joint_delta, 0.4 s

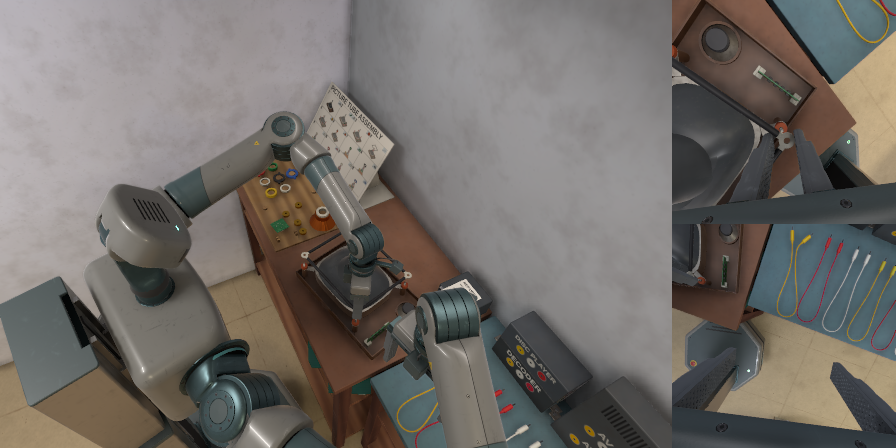R joints 124 76 -81 129 -55 115 -118, 348 -400 379, 0 0 -100, 0 -100 0, 128. L joints 104 3 -108 103 107 -64 49, 463 -124 129, -11 -10 -99, -69 -71 15, 28. Torso joints 632. Base. Camera 54 -508 1144, 42 50 -76, 78 -63 2

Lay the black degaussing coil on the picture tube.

L480492482499470514512487 B500500500
